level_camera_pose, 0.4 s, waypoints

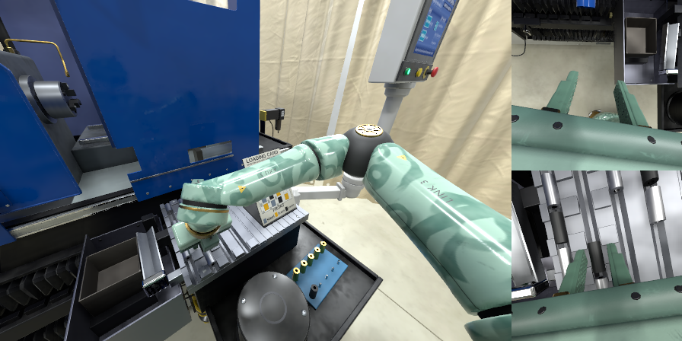R -136 364 296, -26 89 38, 82 -1 58, 29. L -413 165 19, -20 87 46, 92 0 39, 50. Base. Head -23 29. Camera 543, 0 48 88, 100 0 0
R466591324474589538582499558029 L397541255480587546592500539050 B500500500 E500500

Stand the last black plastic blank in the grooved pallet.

R468585323473589538582501557029 L397541255480587545592501539050
